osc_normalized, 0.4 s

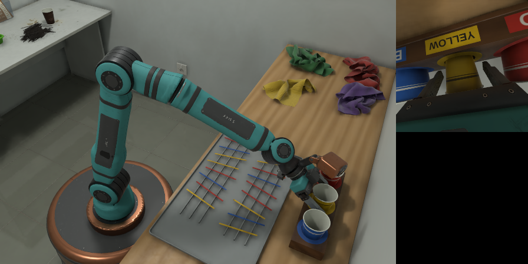R 744 461 70, 75 30 -59, -38 93 0, 93. Camera 1030 -277 977, -59 46 -67, 61 79 0

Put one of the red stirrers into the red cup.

[-0.058, -0.022, 0.026, 0.000, 0.000, 0.000, -1.00]
